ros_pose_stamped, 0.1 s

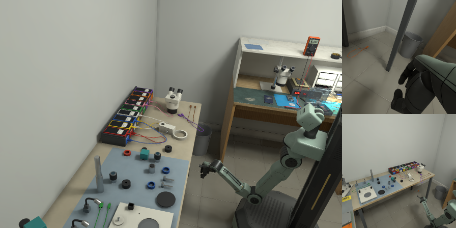R 609 19 331, 24 11 -97, 42 -91 0, 5, tips 22 39 129, 24 74 130, 8 52 90, -13 49 79. Base. Camera 125 1438 1745, 42 -75 -52, -85 -52 6
pose: {position: {x: 0.6093, y: 0.0194, z: 0.3310}, orientation: {x: -0.968, y: -0.214, z: -0.128, w: 0.027}}
gripper: {position: 0.0052}
thumb: {thumb_x: 0.0224, thumb_y: 0.0388, thumb_z: 0.1290}
index: {index_x: 0.0240, index_y: 0.0742, index_z: 0.1304}
middle: {middle_x: 0.0083, middle_y: 0.0521, middle_z: 0.0897}
ring: {ring_x: -0.0134, ring_y: 0.0485, ring_z: 0.0795}
base: {forward: 0.0000, left: 0.0000, turn_left: 0.000}

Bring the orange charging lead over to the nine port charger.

pose: {position: {x: 0.6096, y: 0.0194, z: 0.3298}, orientation: {x: -0.968, y: -0.214, z: -0.127, w: 0.027}}
gripper: {position: 0.0055}
thumb: {thumb_x: 0.0224, thumb_y: 0.0380, thumb_z: 0.1289}
index: {index_x: 0.0236, index_y: 0.0738, index_z: 0.1307}
middle: {middle_x: 0.0083, middle_y: 0.0521, middle_z: 0.0898}
base: {forward: 0.0174, left: 0.0000, turn_left: 0.001}
